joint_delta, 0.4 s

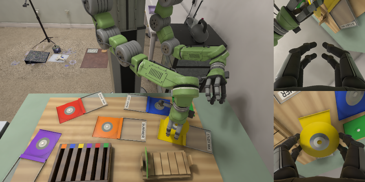R joints -17 25 52 26 49 -123 -70, 617 -9 84, 3 13 -99, -65 76 7, 101, tips 19 -58 147, 18 59 147, -18 59 147, -18 -58 147. L joints 17 -17 50 83 81 -82 -71, 617 156 196, 75 -59 -30, 24 66 -71, 14, tips 18 15 147, 18 -15 147, -18 -15 146, -18 15 147. Torso joints 648. Base. Camera 832 -314 662, -61 28 -75, 38 93 4

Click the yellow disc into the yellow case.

R478527418508427517372485t500504500i500494501m500493501r500506501 L500499500501500500500499t500500500i500500500m500500500r500500500 B500500500
